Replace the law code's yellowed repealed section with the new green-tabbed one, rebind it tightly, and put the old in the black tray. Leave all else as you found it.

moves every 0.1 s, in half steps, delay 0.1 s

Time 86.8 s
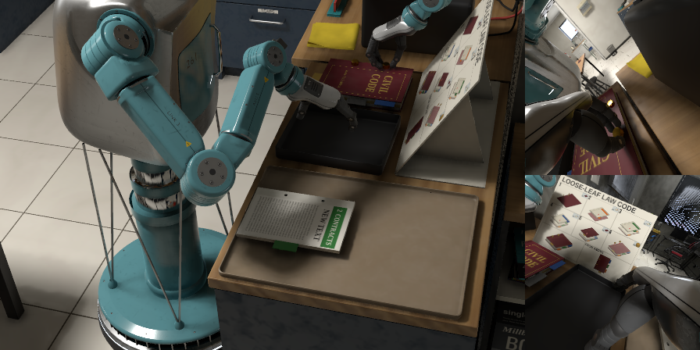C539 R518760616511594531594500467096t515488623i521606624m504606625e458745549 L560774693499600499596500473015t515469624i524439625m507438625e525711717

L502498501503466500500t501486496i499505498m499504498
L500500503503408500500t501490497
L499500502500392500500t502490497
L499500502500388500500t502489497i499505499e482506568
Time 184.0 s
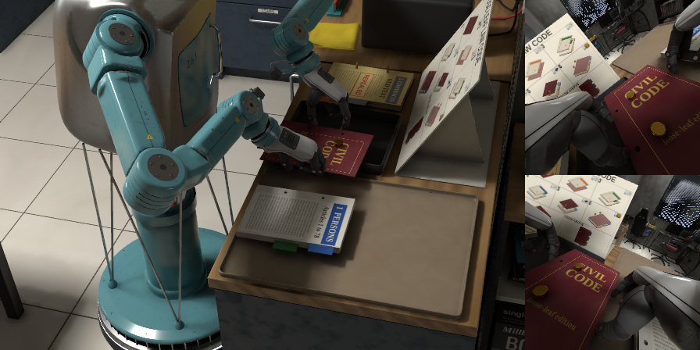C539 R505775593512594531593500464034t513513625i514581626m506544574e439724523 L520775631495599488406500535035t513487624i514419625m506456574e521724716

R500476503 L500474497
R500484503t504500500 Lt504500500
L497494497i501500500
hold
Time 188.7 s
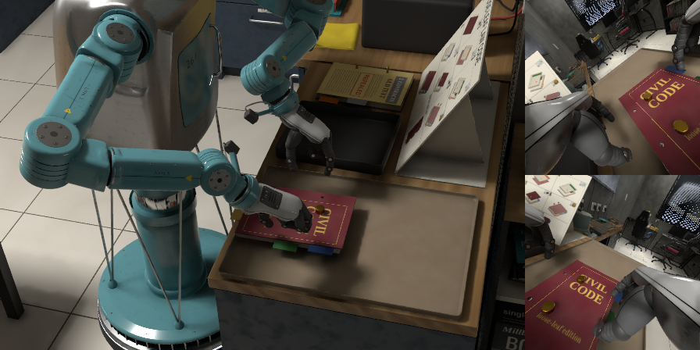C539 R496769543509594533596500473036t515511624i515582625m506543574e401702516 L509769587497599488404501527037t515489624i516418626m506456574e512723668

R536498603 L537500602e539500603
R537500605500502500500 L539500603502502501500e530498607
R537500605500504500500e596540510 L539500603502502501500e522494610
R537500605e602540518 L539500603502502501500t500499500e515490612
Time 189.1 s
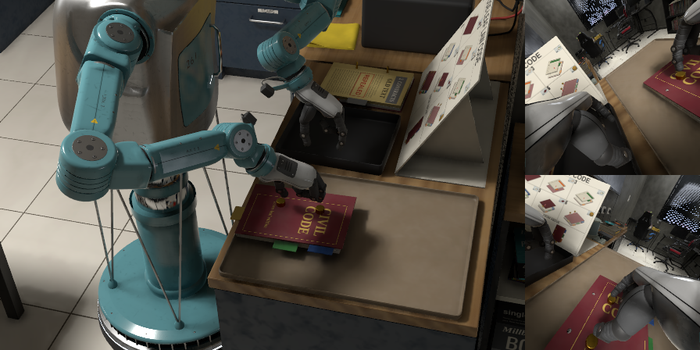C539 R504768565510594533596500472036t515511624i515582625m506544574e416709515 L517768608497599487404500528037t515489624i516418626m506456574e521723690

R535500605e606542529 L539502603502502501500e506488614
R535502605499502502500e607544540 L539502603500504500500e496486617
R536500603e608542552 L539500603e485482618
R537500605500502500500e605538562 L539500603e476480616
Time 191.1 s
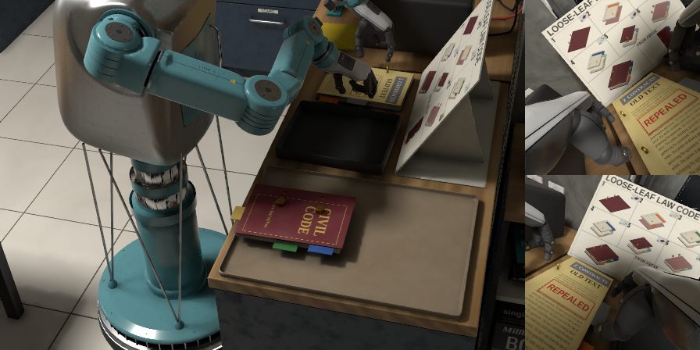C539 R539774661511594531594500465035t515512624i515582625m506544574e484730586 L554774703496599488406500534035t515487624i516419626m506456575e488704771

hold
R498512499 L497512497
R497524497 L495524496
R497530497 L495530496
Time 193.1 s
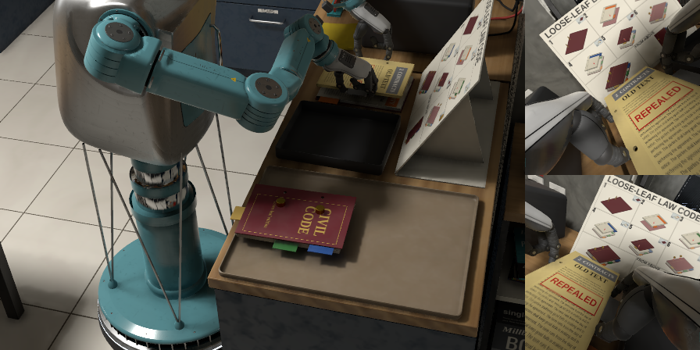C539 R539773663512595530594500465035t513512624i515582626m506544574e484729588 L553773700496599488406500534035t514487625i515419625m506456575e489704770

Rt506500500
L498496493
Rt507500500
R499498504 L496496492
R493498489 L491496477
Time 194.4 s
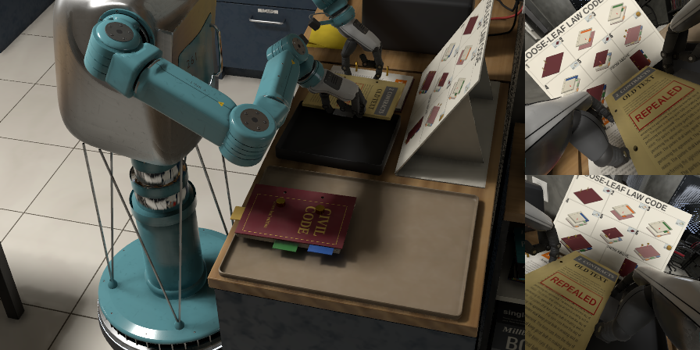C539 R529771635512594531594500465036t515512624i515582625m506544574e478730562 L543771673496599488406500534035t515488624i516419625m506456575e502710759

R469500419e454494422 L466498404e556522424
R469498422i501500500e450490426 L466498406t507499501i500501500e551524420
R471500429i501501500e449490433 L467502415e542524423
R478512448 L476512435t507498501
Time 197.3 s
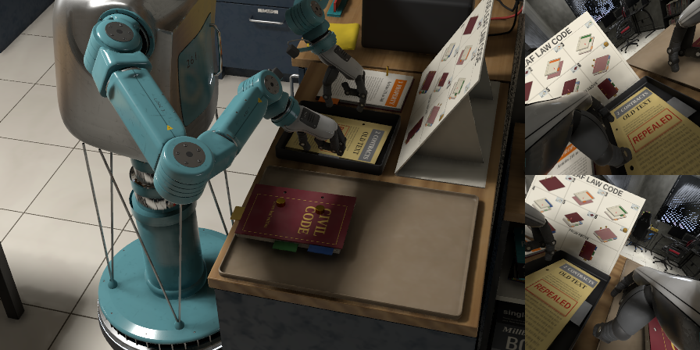C539 R515768597512594531594499466037t515510625i515583625m506544574e449722527 L529768639496599487406500533036t515488624i515418625m506456575e521719726

R467500399502496501500t500501500i500499500m500500501e397456455 L465498402500496500500e510512386
R466500401i500499500m501500500e396456465 L463500401e499514387
R467500399500498500500t500501500 L463500401500498500500t500499500i500501500e491512390
R467500399500498500500 L465500402500496500500t499500500e484508392
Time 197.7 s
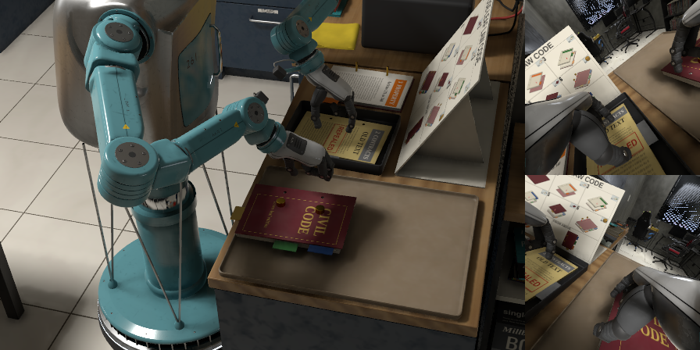C539 R507768576511594532595500469036t515511625i515581625m506543574e427713517 L521768618496599488405500530035t515488624i515418625m506456575e523722701

R466500401500496500500t500501500 L463500404e475504396
R467500402i500498500 L465500405498498499500e470502402
R469502406500498500500i500499500 L467500409498498499500e464500409
R473504417 L470502420e464500422
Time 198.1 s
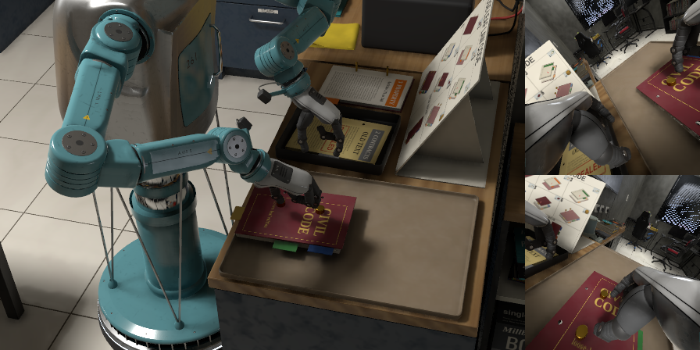C539 R500768555510594532596500471035t515512625i515581625m507544574e408704515 L513768597496599488404500528035t515487624i515419625m506456575e518723679

R478504429500498500500i500501500 L474504431e465498436
R481506445 L480506446e470500451
R486506457 L487504460e476500464
R491504477 L492504478e487500481
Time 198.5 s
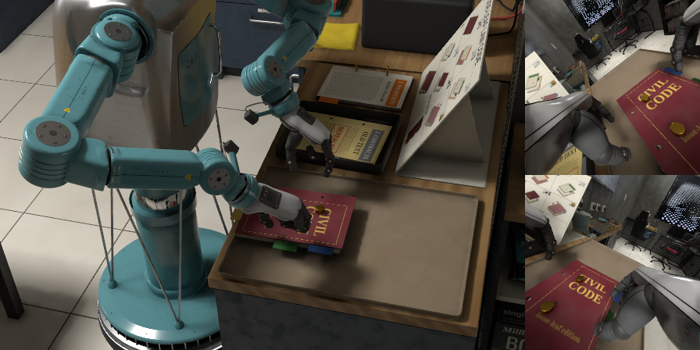C539 R494769539510594532596499472034t515512625i515581625m507544574e399701516 L508769582496599488404500528035t515487624i515419625m506456575e510722664

hold
R500500500 L500500500
hold
R501502498 L500502500500498500500
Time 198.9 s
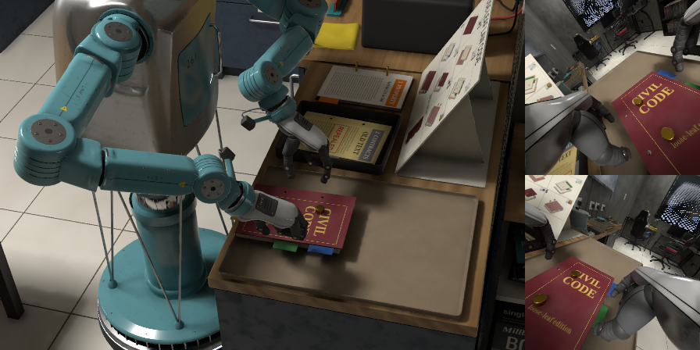C539 R493770536510594532596500472034t515512625i515581625m507544574e398700517 L507770579496599488404500528035t515487624i515419625m506456575e508722662

R501512496500498500500 L497512500
R502524494 L494522500500496500500
R503530497500498500500 L496528499
R501528498 L498530499
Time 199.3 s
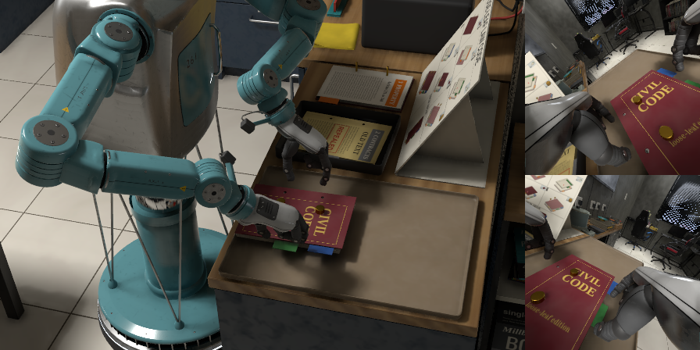C539 R494772536509594532596500473034t515512625i515581625m507544574e399701516 L506772579497599487403500526035t515487624i515419625m506456575e507724661

R502522504 L498522496
R502512510 L496512492
R504504511 L498504487
R502502510 L499500489
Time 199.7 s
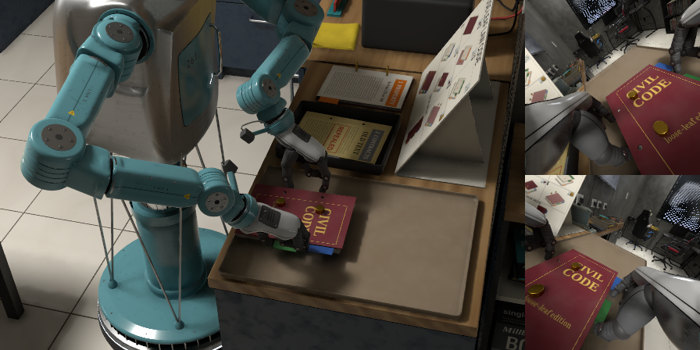C539 R494777536509594532596500474034t515512625i515581625m507544574e401702516 L506777578497599487403500525035t515487624i515419625m506456575e505726661

R502500507 L498500493t502500500
L498498496
R502494504t502500500 L498494496
R502488504 L498488496t504499501i501500501
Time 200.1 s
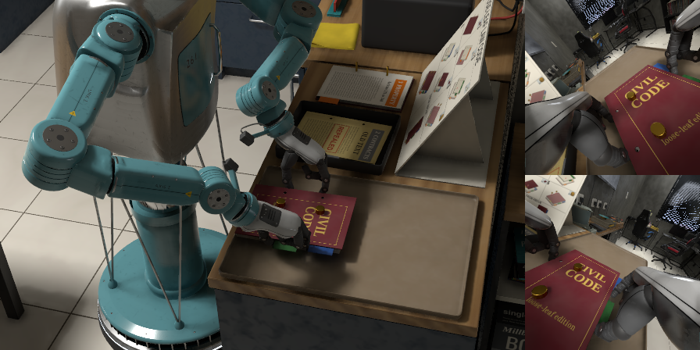C539 R494777537509594532596500473034t513513624i515581625m507544574e401702516 L505777577497599488403500525035t512488624i515419625m506456575e505726660

R502482504t503500500 L497480497t505499501
R500478506 L497476497t505499500
R500476506 L498476496t505499500
R502478504t504500500i501499500 L498478496
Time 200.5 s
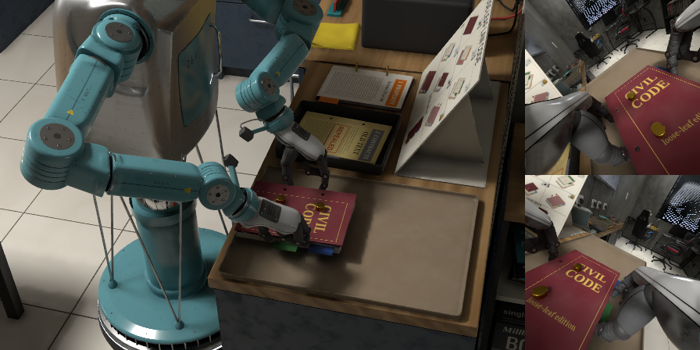C539 R494774537509594532596500473034t513513624i514581625m507544574e400702516 L505774577497599488403500525035t513487625i515419626m506456575e505725660

R502486504 L497484497t506500500
R500494506
Rt505501500i502499500 Li501501499
Lt506499500
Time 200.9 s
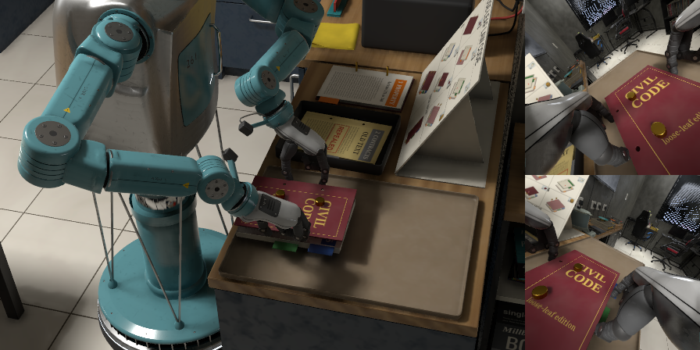C539 R494771537509594532596500473034t514513624i515581625m507544574e399701516 L505771577497599488403500525035t514488624i515419626m506456575e506724660

R502498507 L498498499
R506498524 L503498515i501500500e514494514
R510498545500500500500t505500501 L509498536499502502500t506499500
R515500570500502500500i501499501 L515498560499504502500t506499500
R517500588 L518500578
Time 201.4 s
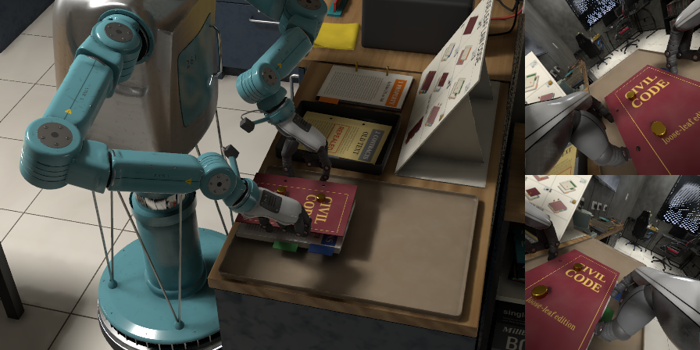C539 R495771541509595531596500473034t514513624i515581625m507544574e401701516 L506771581497599488403500526035t515487624i515419625m506456575e509723663

R520500600503504500500t505500500 L520500588500502500500t506499500
R520500603 L522500589500504500500e539498588
R520500603501504498500 L522498592e533494591
R520500603t506500500 L521498590500504500500i501500501e526494593
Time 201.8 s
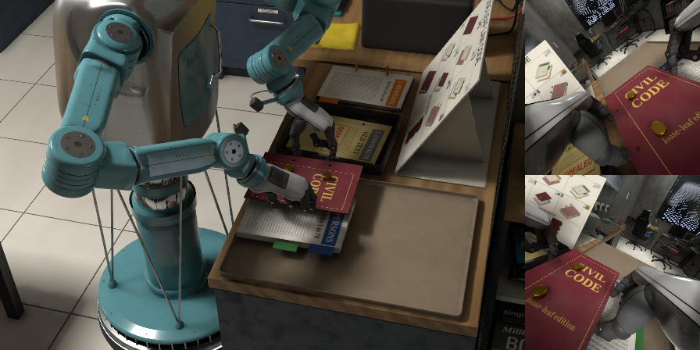C539 R499771559510594531596500471034t514513625i515581626m507544574e410707515 L511771599497599488404500529034t515487624i515419625m506456575e517725680

R520498603500502500500 L521500590e520496595
R520498603502502501500i500499500e593542520 L521500590499504502500e514494598
R520500598503504500500t506501500i500500499e592542528 L519500586i500501500e507490597
R517502588e584540534 L517502577500504500500
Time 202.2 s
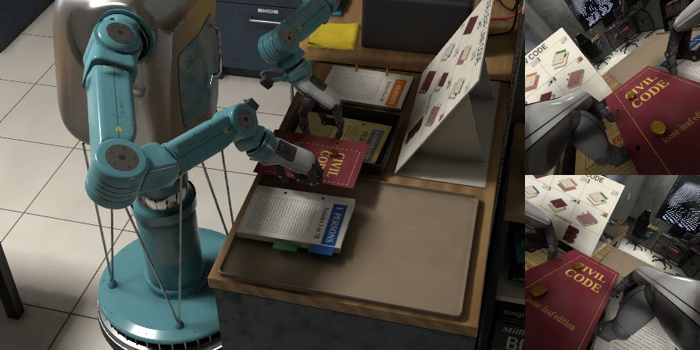C539 R503772580510595531595500468034t515512624i515581626m507544574e427715517 L517771619496599487405500531035t515487624i515419626m506456575e522724701

R511514564 L512514552t507500501
R506526539 L505526528
R503526518 L499526510
R502520510 L497520500t507499500
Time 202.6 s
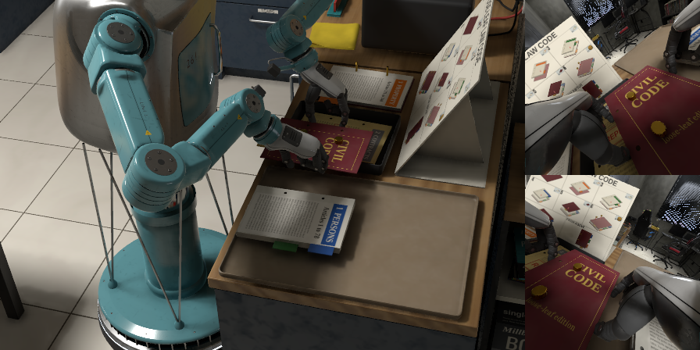C539 R506774592511594531594500467034t515513624i515581625m507544574e439722523 L520774632496599488405501533035t515488625i515419626m506456575e522723715

R500512506 L498510496499500502500
R500504506
R500500506
hold
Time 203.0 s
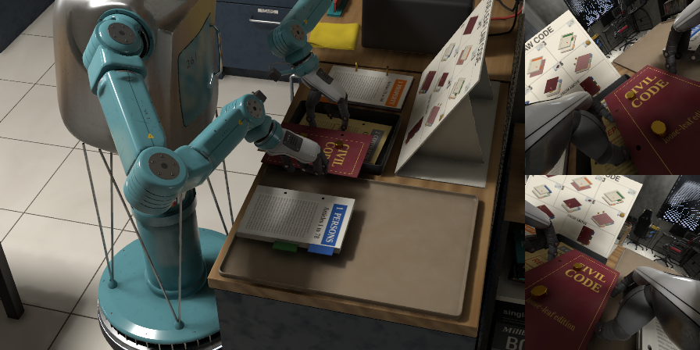C539 R506777593511594531594500467034t515513624i515581625m507544574e439724523 L520777632496599488406500533034t515487625i515419626m506456575e521725716

Rt507499500i501501501 Lt506501500i501499500
R499498502 L499500502
R498498496i501501500 L500500506i501499499
R497500495500502500500i500501500 L501498508i501499499
R498500493 L502498507t504501500i500499500
R500494494t502500500 L502494504
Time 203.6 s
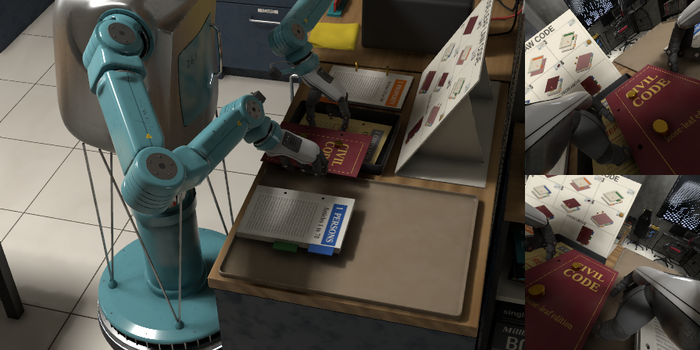C539 R506777592511594531594500467036t519512624i516582626m507544574e438724523 L520777633496599487406500533036t518488625i516418625m506456575e521725718

R500488497 L500488503t501501499
R498478499t499500500 L500478503t499501499i499500500
R498472496t497500500 L500470500t497500500
R496472489t496500500 L498470487t496500500
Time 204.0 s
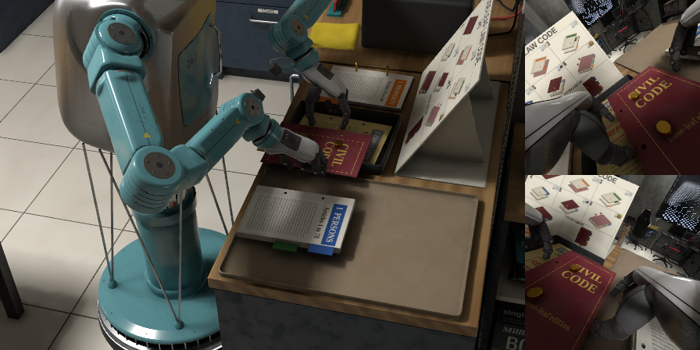C539 R506775591511594531594500467036t520511624i516583626m507544574e438723522 L520774634496599487406500533037t520489624i515417625m506456575e521723719

R495476478t496500500 L493474471t496502500i500498500
R494482458501498498500 L489482454500498500500t498502500e509494445
R489488438 L485490437t499502500i500498500e508498428
R483492423504498498500 L481496426497498500500t499503500i500497500e502504420
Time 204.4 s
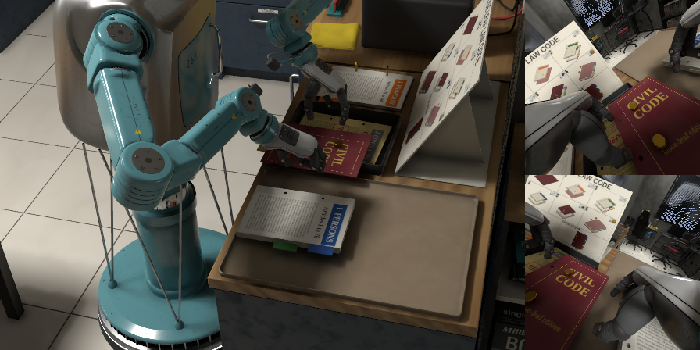C539 R505770586511594532594500467036t516511624i516583626m507544574e433718519 L519769628496599487405500532039t516490624i515416625m506456575e523722712

R483498415506496500500t500501500 L481498424497496500500
R484500413506496500500t499500500 L480498421497496500500t500505500i500495500
R484500413504496498500t499500500 L480500421t500502500i500498500
R483500412504496498500t499500500 L480500421497498500500t500505500i500495500
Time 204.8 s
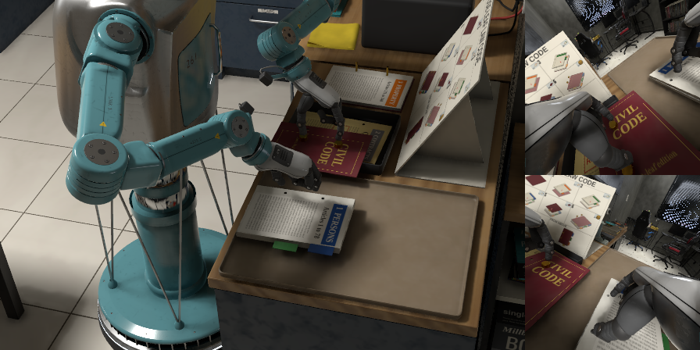C539 R501769569511593535595500469036t515512624i516583626m507544574e415709515 L515768612495599486405500530044t515493624i515413625m506456575e522723694

R483500412506498500500t501500500 L479500422496498502500t500502500i500498500e481500426
R485502419504498498500t501500500 L481502426496496502500t500506500i500494500e477498431
R487504429504498498500 L483502431e474500434
R489506436 L484504432497498500500e472500440
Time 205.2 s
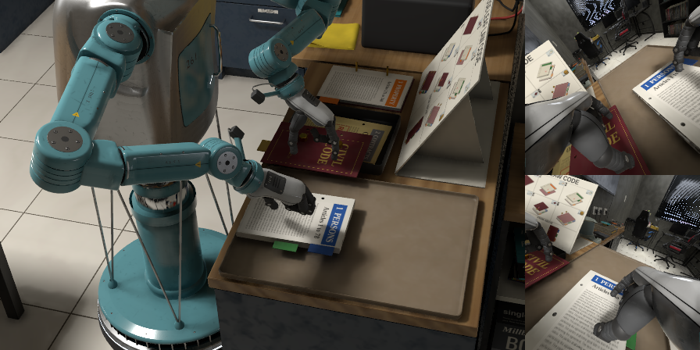C539 R497769551511592538596500471036t515512624i516583626m507544574e403703516 L510769596495599484404499528050t515498624i515408625m506456575e517724678

R489508441 L484508435
R490508453 L485508446498500499500
R491508467 L488508458
R496504483 L494504476
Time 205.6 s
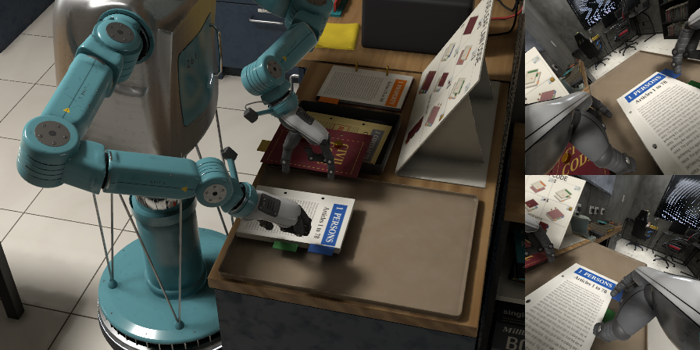C539 R495770539512591539596500472036t515512624i516583626m507544574e399701516 L507770582495598483404499527055t515501624i515405625m506456575e511724666

hold
R500500500
hold
R500502500 L500502500
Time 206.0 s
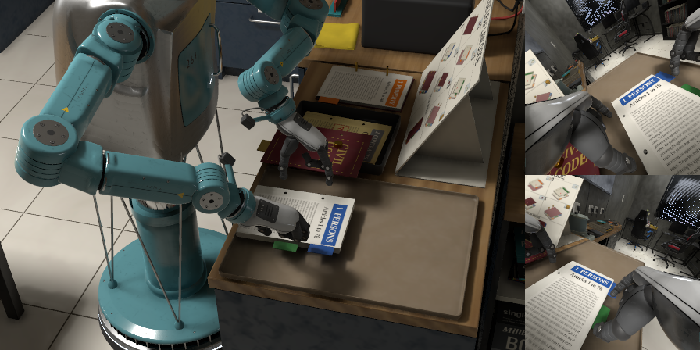C539 R494771536512591539596500472036t515512624i516583626m507544574e398700516 L506770579495598483404500527055t515501624i515405625m506456575e509724664

R498514499 L501514498
R497528497 L500528497
R497536497 L498536499
R496536502 L498538499
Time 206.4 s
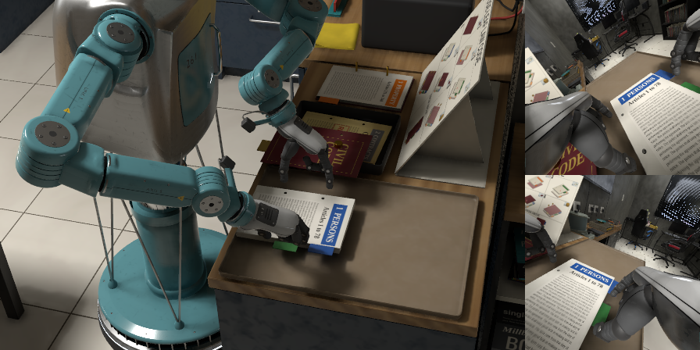C539 R494774536512591539596500472036t515512624i516583626m507544574e399701516 L506773579495598483404500527055t515501624i515405625m506456575e508726664

R496532505 L500532497e487526502
R498526506 L497526495e484528500
R501516508 L496514492
R504506511 L496506489
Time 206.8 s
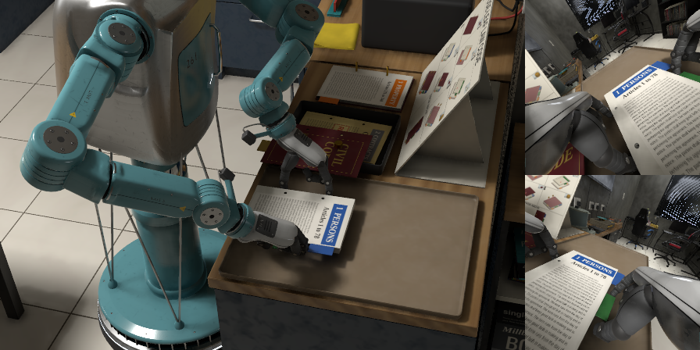C539 R493781537512591539596500472036t515512624i516583626m507544574e401703516 L506780578495598483404500527055t515501624i515405625m506456575e505731664

R504502514 L496502486
R502500513 L496502486
R502500510 Lt503500501
Ri501499500 L496498492t505500501i503500500
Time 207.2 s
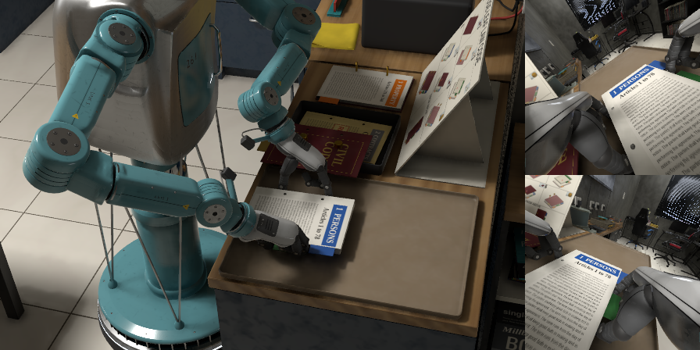C539 R494781539511592539596500472036t513512624i515583626m507544574e402704516 L505781576495598483404500527056t511502624i513405625m506456575e504731662

R502494507 L495494493t506500501
R502488507t504500501 L495488493t508499500i504500500
R504480508t505500501 L495480493
R502476510i502499500 L497474495t509500501i504500501
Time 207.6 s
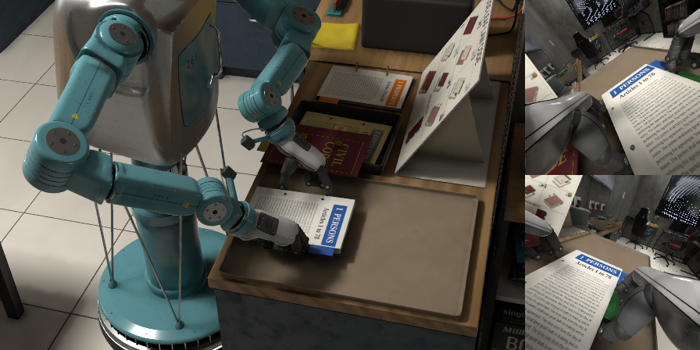C539 R494780539511592539596500471036t512512624i514582625m507544574e401703516 L505780576495598483404500527056t511502624i514405625m506456575e504731662

R502470510t506500500 L497468495t509500501
R504466508501498498500t507500500 L495464493t510500501
R504466508 L494466492e506478492
R502474510t508500500i503499500 L495472493t505501500i501501500m500500499e508474494
